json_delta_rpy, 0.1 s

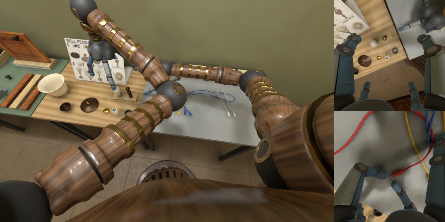R 626 -94 3, 0 2 -100, -93 36 0, 23, tips 0 -22 163, 144 0 159, 0 21 163, -146 0 157. L 657 166 287, 0 0 -100, 0 -100 0, 195, tips 0 110 179, 110 0 179, 0 -110 179, -110 0 179. Base. Camera 102 -14 799, 47 -8 -88, -18 -98 0

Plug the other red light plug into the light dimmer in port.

{"right": {"position": {"x": 0.2, "y": 1.6, "z": 12.1}, "rotation": {"roll": -0.2, "pitch": 0.1, "yaw": 1.0}, "grip": 0.10}}
